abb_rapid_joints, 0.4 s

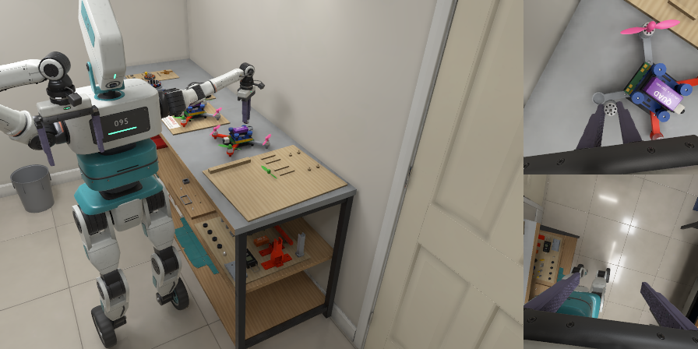R joints 155 42 -113 106 -39 102 -121, 318 -194 404, 0 0 -100, 0 -100 0, 128. L joints -66 39 104 62 -120 106 -52, -156 739 89, 1 -1 -100, 55 -83 2, 26. Torso joints 395. Base. Camera 1459 -402 1020, -66 52 -54, 60 80 3
T_ROB_R: MoveAbsJ [155.3,42.4,-112.7,105.9,-39.4,101.8,-121.0], vmax, fine, tool0;
T_ROB_R: g_MoveTo 128.0;
T_ROB_L: MoveAbsJ [-66.4,38.6,103.6,61.7,-119.8,105.6,-52.3], vmax, fine, tool0;
T_ROB_L: g_MoveTo 26.4;
Set_torso [395.0];
Set_base [0.0,0.0,0.0];

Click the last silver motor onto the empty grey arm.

T_ROB_R: MoveAbsJ [155.4,42.4,-112.7,105.7,-39.4,101.9,-121.0], vmax, fine, tool0;
T_ROB_L: MoveAbsJ [-63.8,42.9,106.0,50.3,-126.8,102.3,-59.3], vmax, fine, tool0;
T_ROB_L: g_MoveTo 0.8;
Set_torso [393.8];
